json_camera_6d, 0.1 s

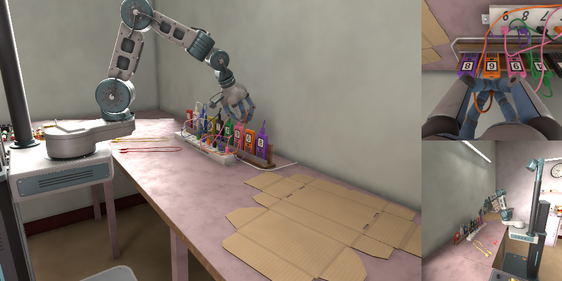R 131 -86 1089, 42 75 52, 12 -61 78, 5, tips 0 -8 154, 8 0 154, 0 16 156, -17 0 157. Base. Camera 416, 1 -95 -30
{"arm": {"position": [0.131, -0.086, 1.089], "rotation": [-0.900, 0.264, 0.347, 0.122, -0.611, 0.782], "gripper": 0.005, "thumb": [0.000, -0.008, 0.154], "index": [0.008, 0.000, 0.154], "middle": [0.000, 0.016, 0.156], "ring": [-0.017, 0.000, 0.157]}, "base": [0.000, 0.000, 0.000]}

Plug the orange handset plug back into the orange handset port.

{"arm": {"position": [0.133, -0.085, 1.092], "rotation": [-0.900, 0.264, 0.346, 0.122, -0.611, 0.782], "gripper": 0.000, "thumb": [0.000, 0.019, 0.133], "index": [-0.031, 0.000, 0.117], "middle": [0.000, -0.031, 0.115], "ring": [0.031, 0.000, 0.114]}, "base": [0.000, 0.000, 0.000]}
